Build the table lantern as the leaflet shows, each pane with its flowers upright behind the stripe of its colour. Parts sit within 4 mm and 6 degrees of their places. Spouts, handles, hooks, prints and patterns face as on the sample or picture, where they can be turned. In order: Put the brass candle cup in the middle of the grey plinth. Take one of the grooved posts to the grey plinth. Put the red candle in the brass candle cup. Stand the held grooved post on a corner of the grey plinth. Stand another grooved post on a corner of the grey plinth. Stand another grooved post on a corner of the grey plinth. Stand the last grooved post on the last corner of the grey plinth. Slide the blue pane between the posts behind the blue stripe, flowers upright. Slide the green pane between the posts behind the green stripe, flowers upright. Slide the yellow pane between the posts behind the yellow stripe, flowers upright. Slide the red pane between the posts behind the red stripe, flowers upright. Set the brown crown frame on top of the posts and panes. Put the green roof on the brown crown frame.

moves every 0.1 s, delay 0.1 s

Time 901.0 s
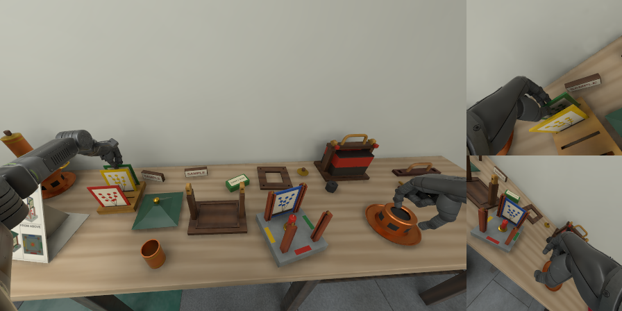C537 R601591311501600499477501597026t515519624i515575625m506543574r490540566l479539559e636559217 L371629399499600500509500400002t515463625i524446626m506445626r490460566l479461559e385569299

L501469499t502482494i498505497m499507497
L501459499m499507496r500500497l501500497e495482497
L501450499t502485495i499507497m499508496r500500497e496478498
L500445499r500500497l501499498
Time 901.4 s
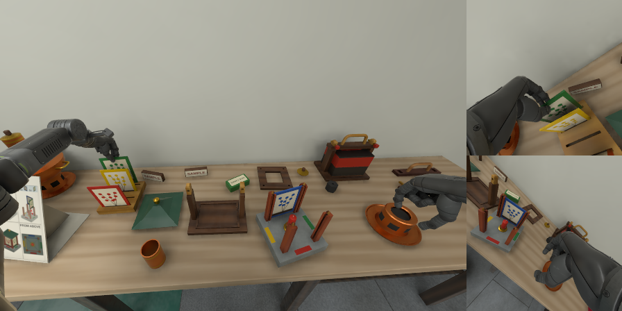C537 R601591311501600499477501597026t515519624i515575625m506543574r490540566l479539559e636558217 L371617398499600500509500400000t515460624i523445625m506446625r490460563l479461556e383565297

L500441499t501486495r500500497l500500498
L504440498500501500500
L512438497500503500500r500499497l500500498
L522441494500505500500
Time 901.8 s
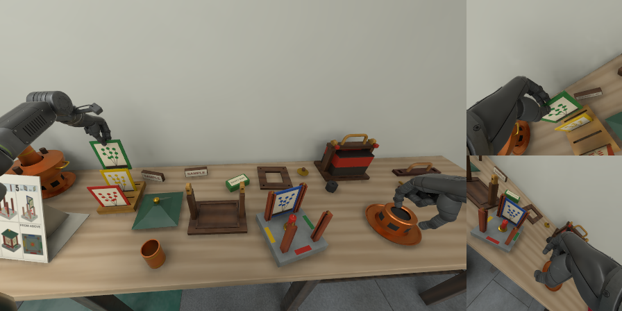C537 R601591311501600499477501597026t515519624i515575625m506543574r490540566l479539559e636559217 L372595398499600500508500400000t515460624i524446625m506446626r490460560l479460554e383557297

L533446491500507500500
L540450488500508500500r500499498l500499498
L543452487500508500500e500483498
L545454487500509500500e502483499
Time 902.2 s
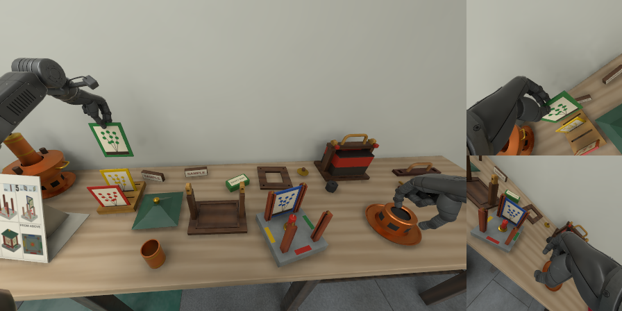C537 R601591311501600499477501597026t515519624i515575625m506543574r490540566l479539559e636559217 L382577395499600500501500400000t515460624i524446625m506446626r490459558l479460553e383551297

L547458487499509499500r499499499l500499499
L551465486499510499500
L555476485499511500500
L559487483500512500500
